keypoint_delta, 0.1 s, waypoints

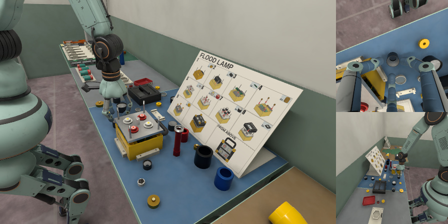R -181 401 601, 0 100 1, 33 0 94, 43, tips 0 -30 146, 26 15 147, -26 15 146. Base. Camera 459, 3 53 84, 100 -5 0

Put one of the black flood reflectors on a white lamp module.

R502528502498500496501500504t500500500i500500500m500500500 B500500500
